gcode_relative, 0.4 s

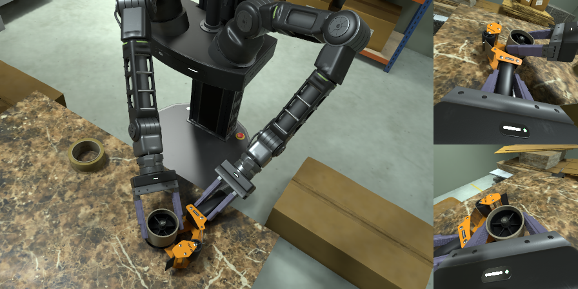R 680 308 53, 56 65 -51, 79 -60 11, 82. L 556 362 27, 81 -26 -53, -27 -96 7, 40. Camera 1024 563 930, -59 -25 -77, -52 85 12

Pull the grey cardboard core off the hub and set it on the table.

T1 G91 G1 X-1.0 Y1.1 Z12.1 A0.0 B0.0 C0.0 S80.4
T2 G91 G1 X0.0 Y0.0 Z0.0 A0.0 B0.0 C0.0 S0.3
